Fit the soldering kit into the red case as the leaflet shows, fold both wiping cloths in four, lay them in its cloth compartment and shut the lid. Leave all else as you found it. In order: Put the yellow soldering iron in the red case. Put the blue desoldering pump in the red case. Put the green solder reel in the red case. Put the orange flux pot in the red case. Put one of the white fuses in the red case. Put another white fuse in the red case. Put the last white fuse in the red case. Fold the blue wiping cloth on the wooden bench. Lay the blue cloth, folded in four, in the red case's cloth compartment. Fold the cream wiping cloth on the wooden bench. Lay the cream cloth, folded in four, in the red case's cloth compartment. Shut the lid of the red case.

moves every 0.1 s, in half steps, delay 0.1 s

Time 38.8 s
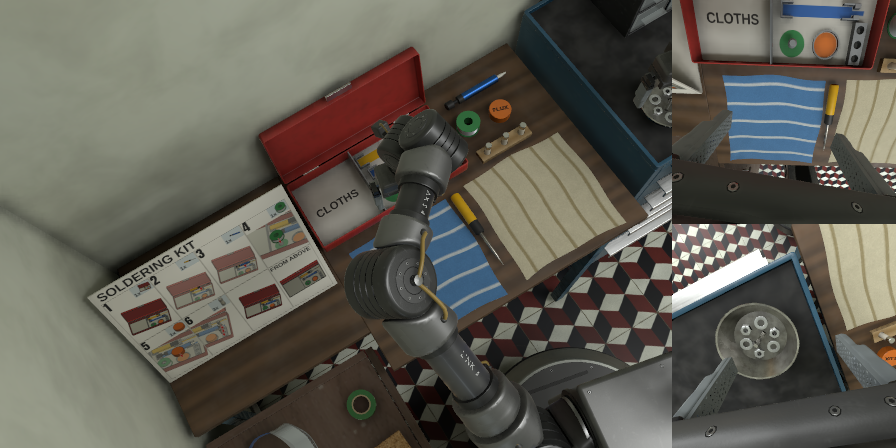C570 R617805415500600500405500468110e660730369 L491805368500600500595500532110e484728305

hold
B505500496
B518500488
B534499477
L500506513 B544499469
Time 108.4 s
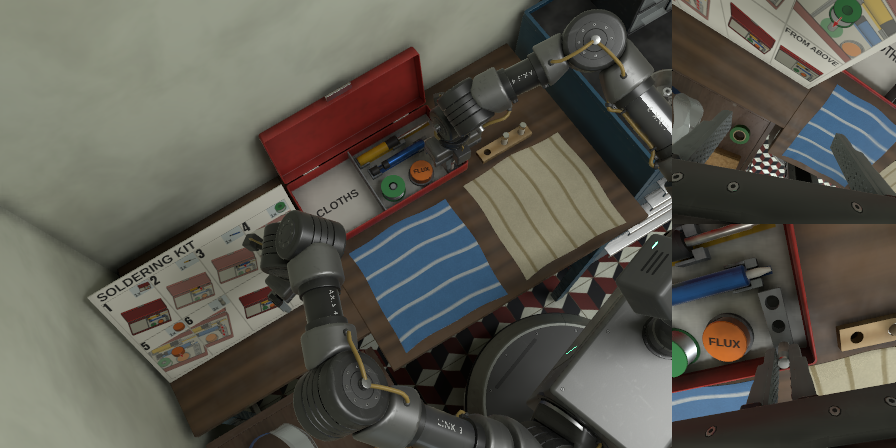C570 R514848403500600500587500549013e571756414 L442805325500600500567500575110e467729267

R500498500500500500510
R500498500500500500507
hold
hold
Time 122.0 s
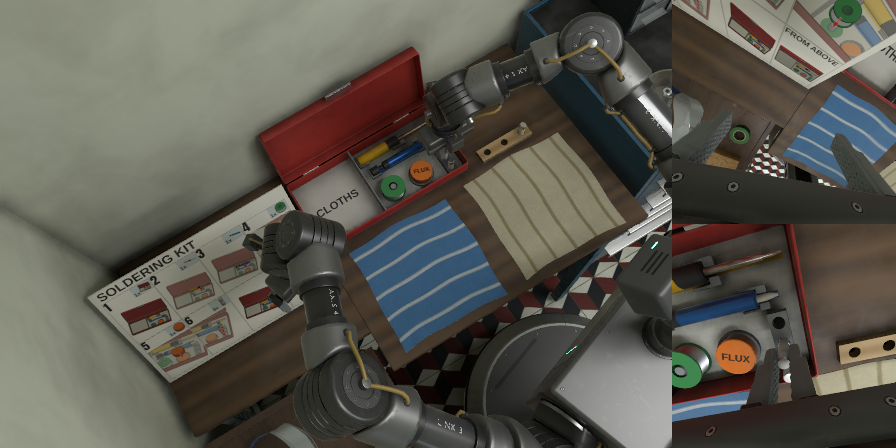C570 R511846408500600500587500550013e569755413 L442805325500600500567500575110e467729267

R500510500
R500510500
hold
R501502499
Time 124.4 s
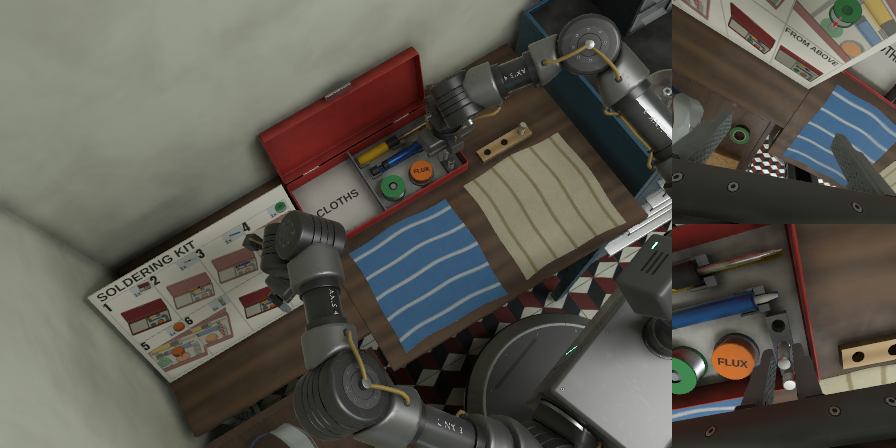C570 R511848409500600500587500550020e569757413 L442805325500600500567500575110e467729267

hold
hold
hold
hold
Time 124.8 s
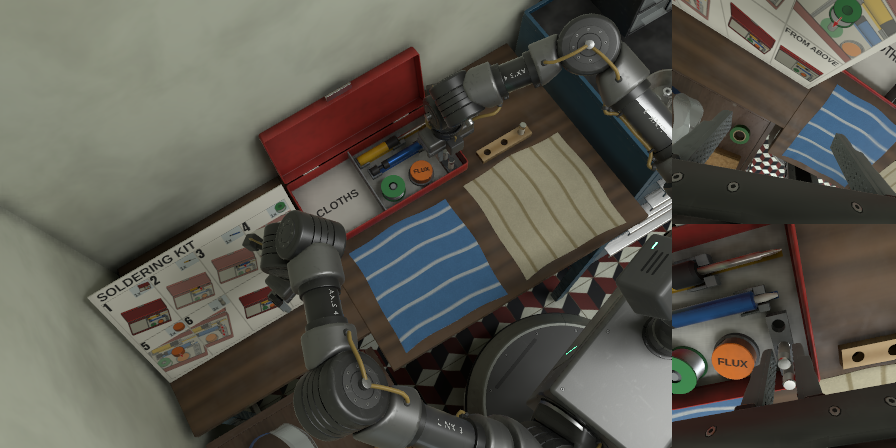C570 R511848409500600500587500550020e569757413 L442805325500600500567500575110e467729267

hold
hold
R500488500
R503472500
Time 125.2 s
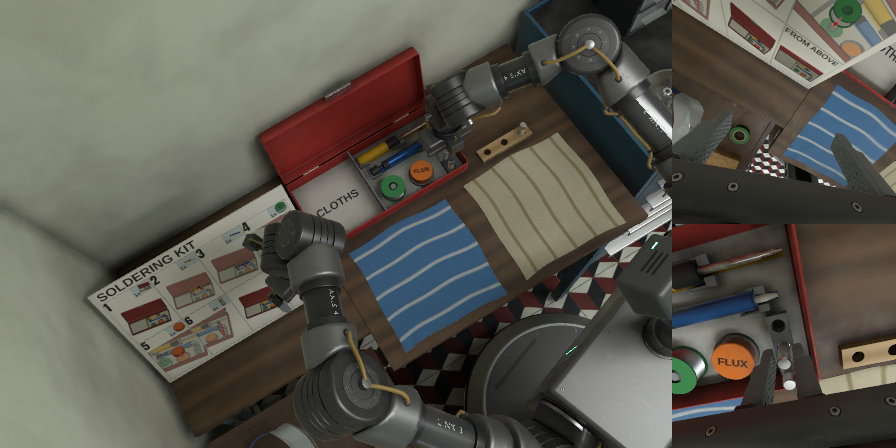C570 R511847409500600500587500550020e569757413 L442805325500600500567500575110e467729267

R514450504
R529434509500500500503
R558436518e563450519
R589452528e586458533
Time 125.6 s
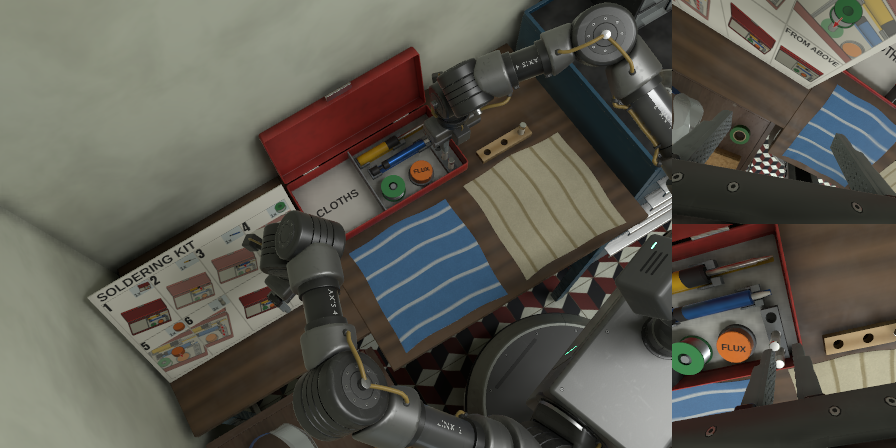C570 R517835410500600500587500550023e577748415 L442805325500600500567500575110e467729267

R607474533e600476543
R611492535e604494544
R610504533e603502540
R603512531499500499503e597508534
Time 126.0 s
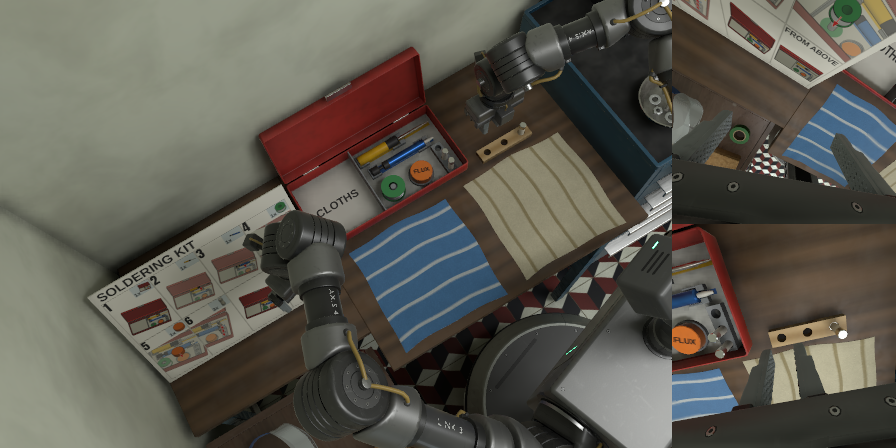C570 R541832418500600500587500550023e600745424 L442805325500600500567500575110e467729267

R586528525e575518527
R565542519
R536542511
R512534505
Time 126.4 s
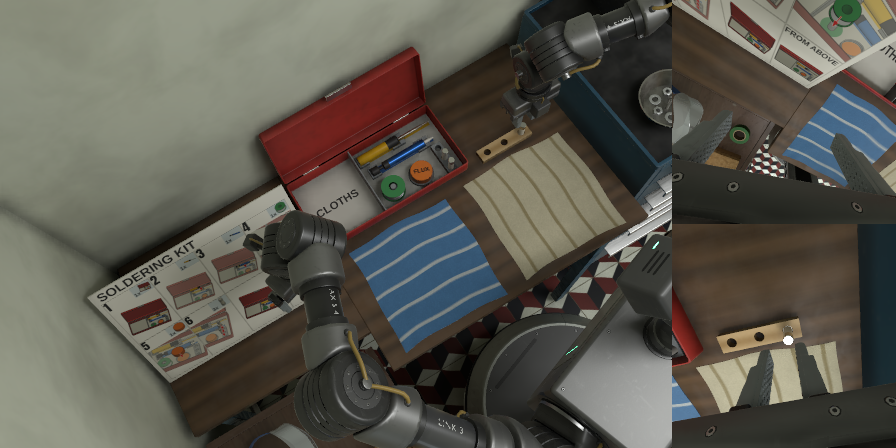C570 R555839422500600499587500550026e612750429 L442805325500600500567500575110e467729267

R500518500
R499504499
hold
hold
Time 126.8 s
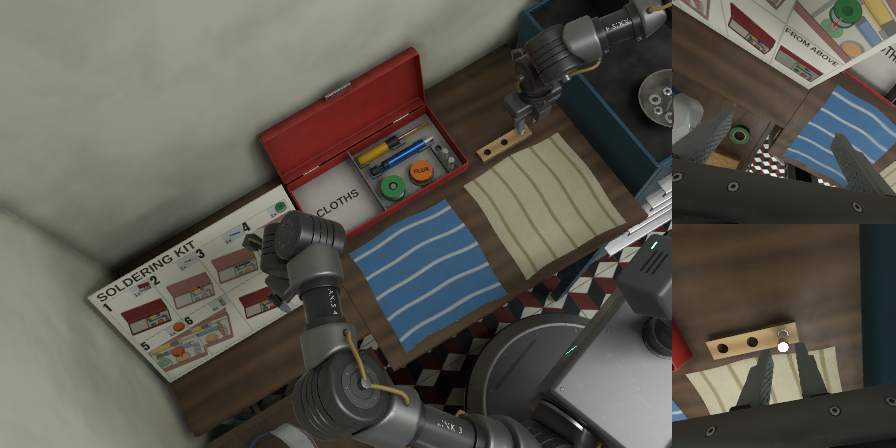C570 R555842422500600500587500550026e612752430 L442805325500600500567500575110e467729267

hold
hold
hold
hold
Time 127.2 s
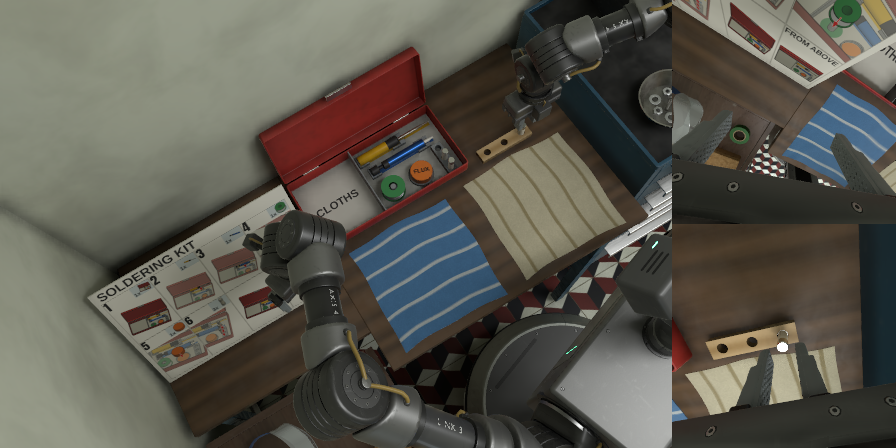C570 R555842422500600500587500550026e612752430 L442805325500600500567500575110e467729267

hold
hold
hold
hold
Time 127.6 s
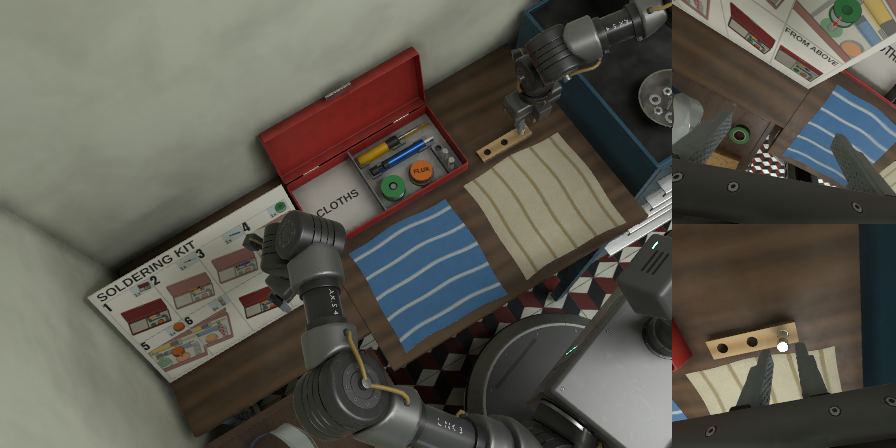C570 R555842422500600500587500550026e612752430 L442805325500600500567500575110e467729267

hold
hold
hold
hold
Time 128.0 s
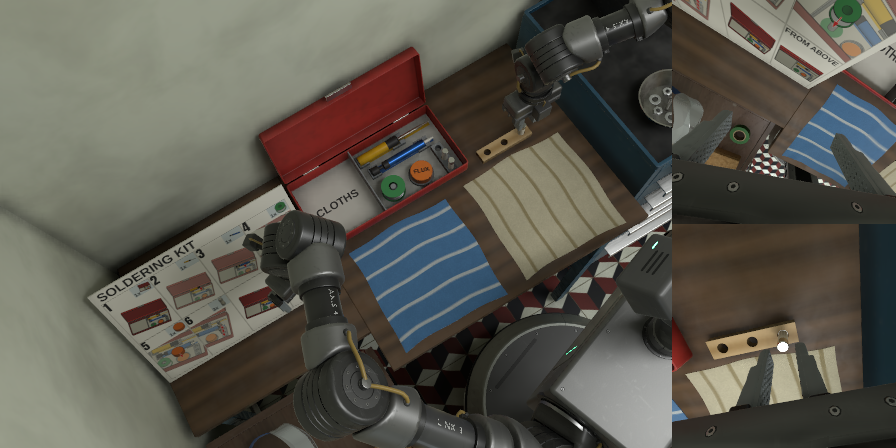C570 R555842422500600500587500550026e612752430 L442805325500600500567500575110e467729267

hold
hold
hold
hold
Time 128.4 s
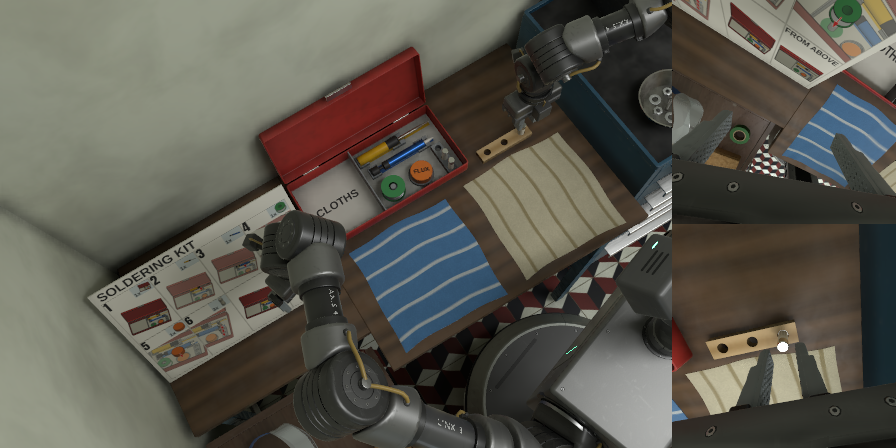C570 R555842422500600500587500550026e612752430 L442805325500600500567500575110e467729267

hold
hold
hold
hold
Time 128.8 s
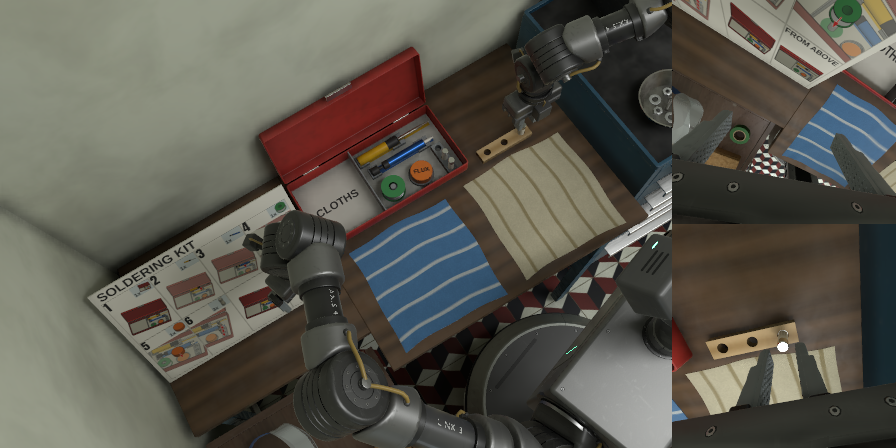C570 R555842422500600500587500550026e612752430 L442805325500600500567500575110e467729267

hold
hold
hold
hold
